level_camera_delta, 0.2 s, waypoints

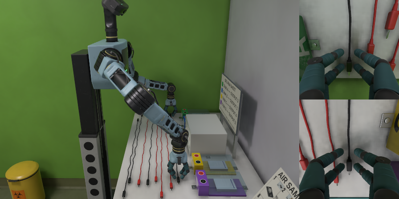R 122 741 945, 0 100 0, 100 0 -4, 20, tips 19 -18 131, 19 18 131, -19 18 131, -19 -18 131. L 148 741 1684, 0 100 0, -100 0 3, 19, tips 19 18 131, 19 -18 131, -19 -18 131, -19 18 131. Base. Camera 763, -1 34 94, 100 2 0

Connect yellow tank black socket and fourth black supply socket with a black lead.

R500508500500500500501t500500500i500500500m500500500r500500500 L500509500500500500501t500500500i500499500m500499500r500500500
